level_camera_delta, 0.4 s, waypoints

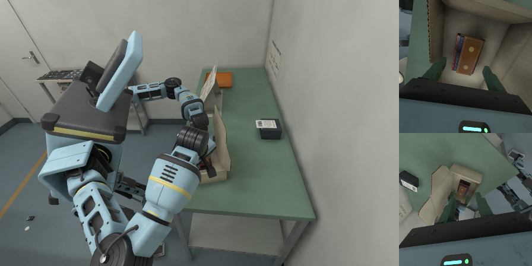R -33 526 467, 6 89 45, -75 34 -57, 45. L -44 723 699, -1 100 0, 99 1 14, 85. Base. Camera 802, -5 64 76, 100 8 0

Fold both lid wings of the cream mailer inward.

R522514492513531505500 L486448528491484491500 B500500500
